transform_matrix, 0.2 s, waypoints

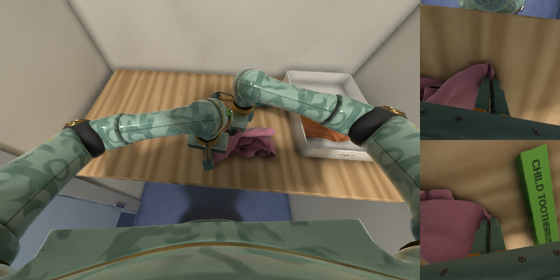R 477 -95 16, 2 10 -99, 99 -12 0, 4. L 381 -5 18, 5 -2 -100, 24 97 0, 4. Base. Camera 161 -2 488, 50 -2 -86, -3 -100 0
right matrix: 0.121 0.993 0.017 0.477 0.988 -0.122 0.099 -0.095 0.101 0.005 -0.995 0.016; gripper: 0.004
left matrix: -0.969 0.243 0.048 0.381 0.242 0.970 -0.016 -0.005 -0.051 -0.004 -0.999 0.018; gripper: 0.004
base: 0.000 0.000 0.000

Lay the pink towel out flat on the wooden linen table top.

right matrix: 0.119 0.993 0.022 0.477 0.987 -0.120 0.107 -0.096 0.109 0.009 -0.994 0.014; gripper: 0.003
left matrix: -0.969 0.244 0.045 0.381 0.244 0.970 -0.016 -0.005 -0.047 -0.004 -0.999 0.016; gripper: 0.003
base: 0.000 0.000 0.001
